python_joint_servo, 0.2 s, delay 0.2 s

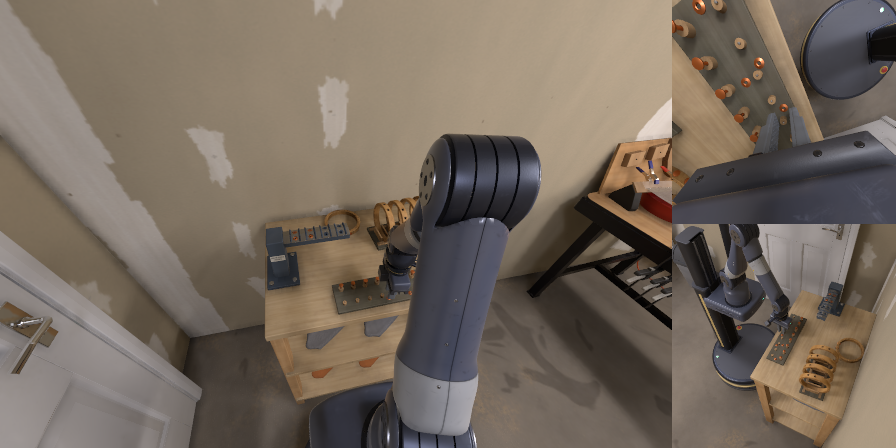R joints 15 32 110 0 37 -99, 402 -91 52, 1 0 -100, -99 11 -1, 18. Torso joints 539. Base. Head -10 43. Camera 22 139 711, 72 -12 -68, -17 -99 0
arm.servo_j([0.263, 0.561, 1.920, 0.006, 0.647, -1.732])
arm.gripper.move(0.018)
torso.move(0.539)
base.move(0.000, 0.000, 0.000)
head.move(-0.169, 0.749)

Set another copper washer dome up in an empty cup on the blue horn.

arm.servo_j([0.265, 0.630, 1.924, 0.007, 0.574, -1.734])
base.move(0.000, 0.000, -0.001)
